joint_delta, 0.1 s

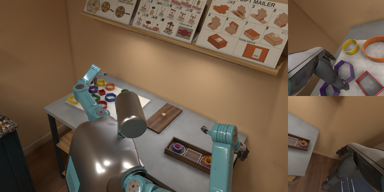R joints 145 63 -67 97 95 -116 35, 436 -363 390, 0 0 -100, 100 0 0, 96, tips 15 -12 123, 21 106 124, 4 106 125. L joints 106 102 -87 53 61 -67 48, 253 874 63, 0 0 -100, 4 -100 0, 61, tips 15 5 125, 15 -98 126, 6 -44 74. Torso joints 168. Base. Camera -190 -759 1110, 40 72 -56, 89 -45 6

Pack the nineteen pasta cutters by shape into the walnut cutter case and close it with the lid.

L491500464499521531517485t500489500i500511500m500500500
